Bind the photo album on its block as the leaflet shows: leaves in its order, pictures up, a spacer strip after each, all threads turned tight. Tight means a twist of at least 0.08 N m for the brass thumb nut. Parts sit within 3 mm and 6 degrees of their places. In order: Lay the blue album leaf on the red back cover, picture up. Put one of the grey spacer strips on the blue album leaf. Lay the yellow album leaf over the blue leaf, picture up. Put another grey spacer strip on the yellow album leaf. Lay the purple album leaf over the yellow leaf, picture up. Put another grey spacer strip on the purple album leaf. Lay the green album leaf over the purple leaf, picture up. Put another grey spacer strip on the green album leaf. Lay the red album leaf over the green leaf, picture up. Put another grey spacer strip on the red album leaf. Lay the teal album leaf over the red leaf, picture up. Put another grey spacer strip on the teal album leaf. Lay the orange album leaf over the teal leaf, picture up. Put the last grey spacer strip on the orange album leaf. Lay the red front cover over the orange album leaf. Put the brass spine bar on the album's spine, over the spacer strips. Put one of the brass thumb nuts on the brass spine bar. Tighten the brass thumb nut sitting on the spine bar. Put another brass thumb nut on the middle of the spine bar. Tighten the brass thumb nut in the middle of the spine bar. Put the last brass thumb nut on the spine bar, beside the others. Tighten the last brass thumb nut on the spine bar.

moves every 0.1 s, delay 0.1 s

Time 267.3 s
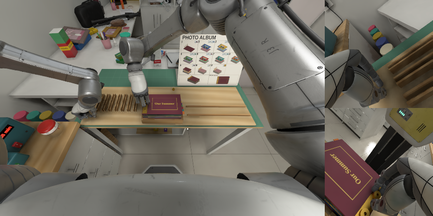C555 R478608335500600500521500402013t516536634i526564636m507566636r489543571e536516331 L403630326500600500600500500000t517459633i518439634m507453579r489456569e373521304 E500555

R501500500500524500500t500503499i499497499m500498499
R501500499500538501500t501508497i498494498m499495498r500500498
R501500499500551501500t501513495i498490497m499492497r500500497
R502499499500559501500t501515495r500500497e550486499
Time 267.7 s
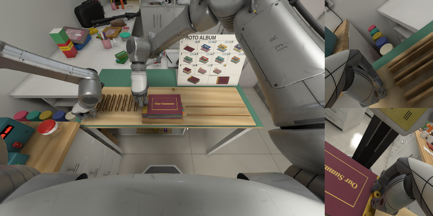C555 R478608335501600500489500401010t516537634i526563636m507564635r489543571e543514332 L403630326500600500600500500000t517459633i518439634m507453579r489456569e373521304 E500555

R501499499500562501500t501516494i498490496m500493497r500500497
R501499499500562501500t501516495r500500497 L500505498
R501499499500563501500t501516495i498490497m500494498r500500497
R501498499501563501500t501516494i498491497r500500497
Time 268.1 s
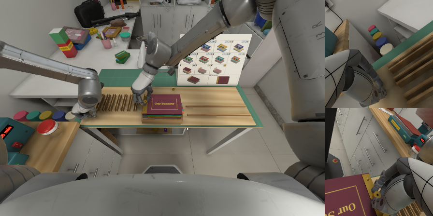C555 R478608335501600500418501443008t516538634i526562635m507561634r489543567e562507330 L403630326500600500600500500000t517459633i518439634m507453579r489456569e373521304 E500555

R500498498501563501500t501517494m500495498r500501497
R500499498501562501500t501516494r500501497
R500499499501562501500t501517494
R499499498501563500500t501517494r500501498e463486495
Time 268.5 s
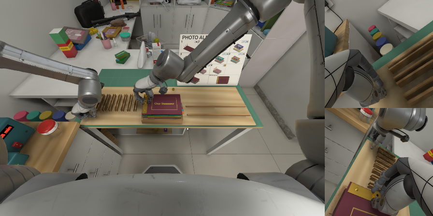C555 R478608335500600499404501528008t516537634i526561635m507561635r489544563e567499325 L402630326500600500600500500000t517459633i518438634m507453579r489456569e372521304 E500555

R499499498501563499500t501517494e444482491
R499499498501562499500t501517494r500501499e432481485
R499499499502562499500t501517494r500502499
R499499498502555498500t500517494e436488480
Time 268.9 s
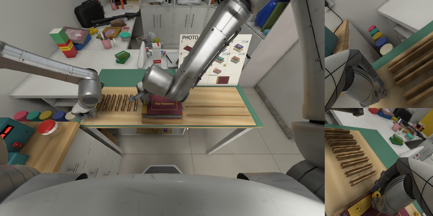C555 R478608335499600498462501592008t516538634i526561635m507562635r489545561e549493322 L403630326500600500600500500000t517459633i518438634m507453579r489456569e373521304 E500555

R499499498501533498500t500517494
Rt500517494
Rt500516494 L501504499
Rt500516494
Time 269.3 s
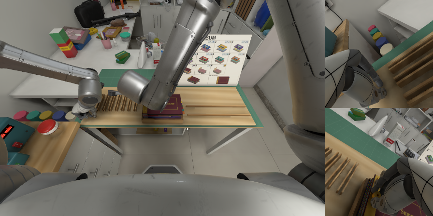C555 R478608335499600500512501599008t517538634i526562636m507562635r489547560e533490317 L403630327500600501600500500000t517459633i518439634m507453579r489456569e373521305 E500555

Rt500516494
R500499499t500515495i498492497
Rt500507498i499496499m500497499
R500499499500499500500t500499500i500501500m500501500
R500499499500496500500
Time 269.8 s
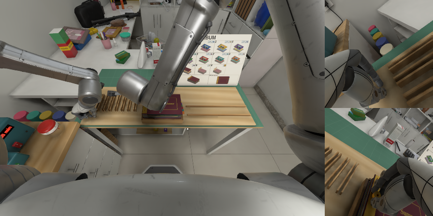C555 R478608335500600500511500599009t516538634i526562636m507562635r489547560e532490317 L403630327500600500600500500000t517459633i518439634m507453579r489456569e373521304 E500555

R500499499500493500500t500499500
R500499500500482500500i500501500m500501500
R501499500500469500500t500498500i500501500m500502500e532505511
R501499500500455501500t499496500i500504500m500504500
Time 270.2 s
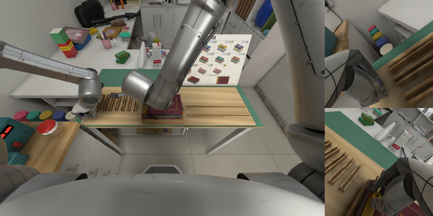C555 R478608335501600500493500600012t516536634i526564636m507564636r489547560e536490318 L403630327500600500600500500000t517459633i518439634m507453579r489456569e373521304 E500555

R501500499499445501500m500504499e562515517
R502500500499439501500i500502500
R503500500500437501500i500502500r500498504e557520510
R503500501500437501500t500501500r500497507 L500505498
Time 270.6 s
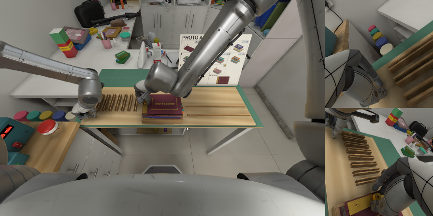C555 R477608335501600500425500566019t516532634i526567636m507568635r489547560e557495324 L403630327500600500600500500000t517459633i518439634m507453579r489456569e373521304 E500555

R503500500499438500500m500500501r500497508
R502500501498438500500r500499506
R501500501498437501500r500500504 L500504498
R500500501498437500500i499500500r500500503
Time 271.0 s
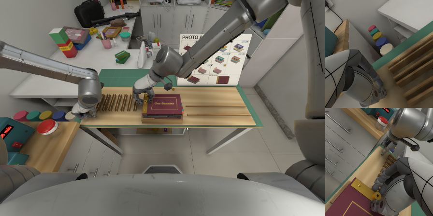C555 R478608335501600501401501483019t516533634i526568636m507569636r489544569e567501326 L403630326500600501600500500000t517459633i518438634m507453579r489456569e373521304 E500555

R500499501499437500500 L500505499
R499499500499438499500
R499499500499438499500
R498499500499438499500 L500504499
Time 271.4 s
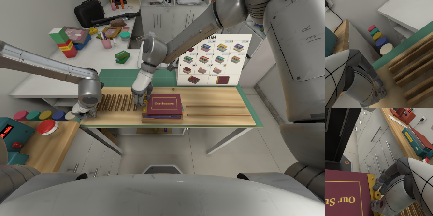C555 R478608335499600501452501413019t516533634i525569636m507569636r489544571e556510331 L403630326500600500600500500000t517459633i518438634m507453579r489456569e373521304 E500555

R498499500499439499500e442514497
R498500499499455498500
R499499498500478498500
hold
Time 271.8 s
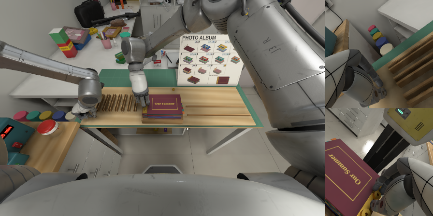C555 R478608335499600500521500402019t516533634i525568636m507569636r489544571e537516331 L403630326500600500600500500000t517459633i518439634m507453579r489456569e373521304 E500555

hold
R500500499500502500500i500498500m500499500
R499500499500503500500t500503501i500495500m500495500
R500500499500505500500t501504501i500494500m500494500 L500505498
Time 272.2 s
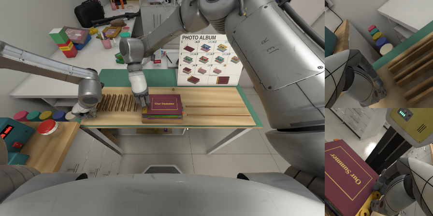C555 R478608335500600500522500402019t516533634i525568636m507568636r489544571e535516330 L403630326500600500600500500000t517459633i518439634m507453579r489456569e373521304 E500555

R500499500500509500500t501504500i500494499m500494499
R501499500500522500500t501506500i500498500m500494500
R501500500500536500500t501505499i500496499m500498499 L500504499
R502499500500549500500t501511497i499493498m500496498r500500498
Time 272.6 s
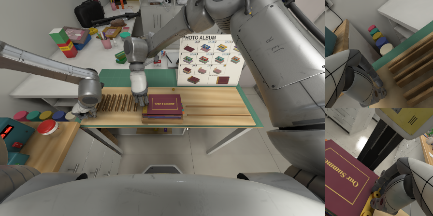C555 R478608335500600500500500400010t516537635i526564636m507563636r489544571e539515331 L403630326500600500600500500000t517459633i518439634m507453579r489456569e373521304 E500555

R502499499500557501500t502517494i498490496m500493496r500500497
R502499499500562501500t502517493i498490496r500500497e551483496
R501499499500563501500t502518493i498489496m499491496r500500497
R501499498500563501500t502518494r500500497 L500505498
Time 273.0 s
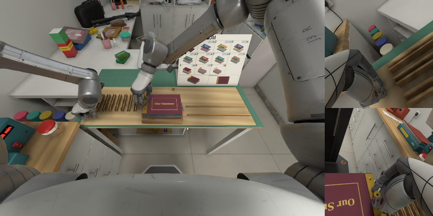C555 R478608335501600500428501431008t517538634i526563635m507562635r489544568e557510331 L403630326500600500600500500000t517459633i518439634m507453579r489456569e373521304 E500555

R501498498501563501500t502518494m499492497r500500497
R500498498501563501500t502518494i497491497m500493497r500500497
R500498498501563501500t502519494r500501497
R500498498501563501500t502519494m500494497r500501497
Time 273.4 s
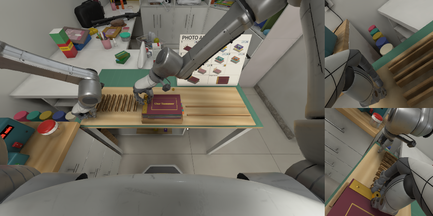C555 R478608335501600499401501513007t516537634i526561635m507561635r489544564e567501326 L402630326500600500600500500000t517459633i518438634m507453579r489456569e372521304 E500555

R500499498501562500500t502519494r500501497e465484493
R499499498501562499500t502519493r500501498
R499499498501563499500t502519493e434481486
R499499498502563499500t502519494r500502499
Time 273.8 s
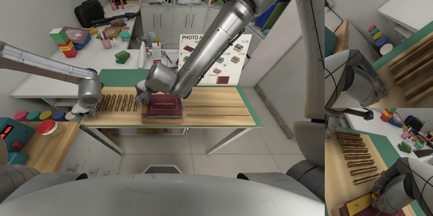C555 R478608335499600498447501585008t516538635i526562636m507561635r489545561e556495324 L403630326500600500600500500000t517459633i518438634m507453579r489456569e373521304 E500555

R499499498502559498500t502519494e431487478
R499499498502538498500t502519494
R499499498501515499500t502519493
R500499499t501518494 L501504499
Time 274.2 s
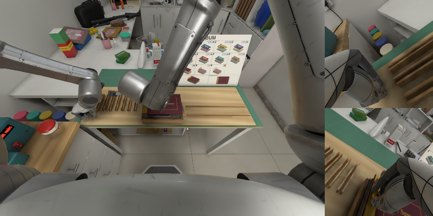C555 R478608335500600500512500599007t517538635i526562636m507562635r489547560e533490317 L403630327500600501600500500000t517459633i518439634m507453579r489456569e373521305 E500555

Rt501518493
Rt501513495i499492497m500494497
R500499500500499499500t500505499i500497499m500498499
R500499500500497500500t500499500i500501500m500501500
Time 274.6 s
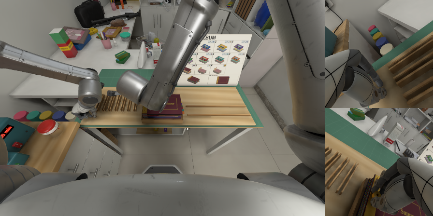C555 R478608334500600500512500599008t516538634i526562636m507562635r489547560e532490316 L403630327500600500600500500000t517459633i518438634m507453579r489456569e373521304 E500555

R500499499500495500500
R500499499500491500500i499501500m500501500
R500499500500478500500t500500499i499501500m500501500e520502507
R500499500500465501500t500498500i500503500m500503500
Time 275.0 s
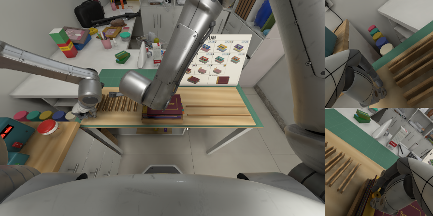C555 R478608335501600500502500600011t516536635i526564636m507563636r489547560e533490317 L403630327500600500600500500000t517459633i518439634m507453579r489456569e373521304 E500555

R501499500500451501500t499495500i500505500m500506500r500499503e554512517
R502500499500443501500m500506500r500497506
R502500499499438501500m500503500r500497507
R503500500499437501500t500500499r500498507
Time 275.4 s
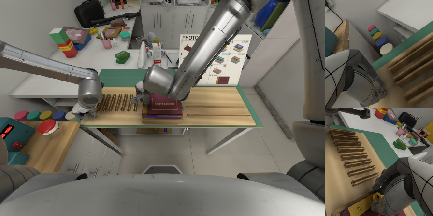C555 R477608334501600501436500577021t515532635i526569636m507570636r489545564e552493323 L403630327500600500600500500000t517459633i518438634m507453579r489456569e373521304 E500555

R502500501499437501500t500501500r500499505 L500505498
R502500501499437501500t500501500m500499500
R501499501499438500500r500500502e505521510
R501499501499438500500
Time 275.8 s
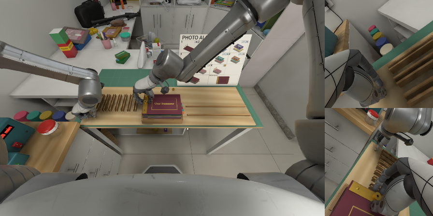C555 R478608335500600501400500498021t516532634i526569636m507569636r489543570e567500326 L403630326500600500600500500000t517459633i518438634m507453579r489456569e373521304 E500555

R501500501498437500500
R500500501498437500500 L500504499
R499499501499437499500e451522509
R498499500499438499500
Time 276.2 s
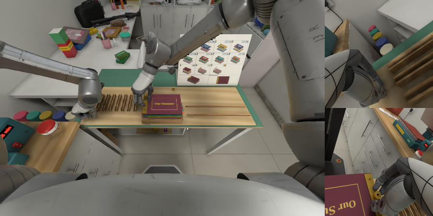C555 R478608335499600501439500421020t516532634i526569636m507569636r489543571e560510331 L403630326500600500600500500000t517459633i518438634m507453579r489456569e373521304 E500555

R498499499499438499500
R498500499499442499500e444513496
R498499499500462498500
R499499498
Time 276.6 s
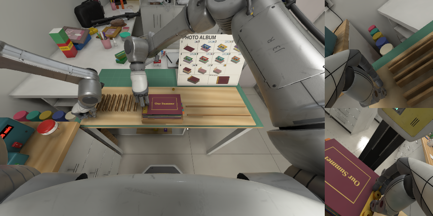C555 R478608335499600500517500401020t516532634i526569636m507569636r489543571e540516331 L403630326500600500600500500000t517459633i518438634m507453579r489456569e373521304 E500555

hold
hold
R500499499500501500500t500502500i500497500m500498500
R500499499500502500500t501505500i500493500m500494500
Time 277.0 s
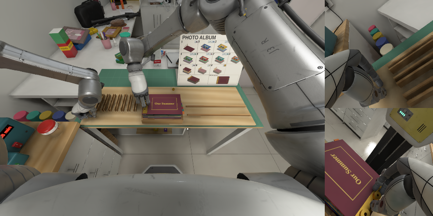C555 R478608335500600500522500403020t516532634i526569636m507569636r489543571e536516330 L403630326500600500600500500000t517459633i518438634m507453579r489456569e373521304 E500555

R500499499500505500500t501505500
R500500499500509500500t501505500i500493500m500494500
R501500500500522500500t500501499i500497499m500499499
R501500500500535500500t501507498i499495498m500497498r500500499
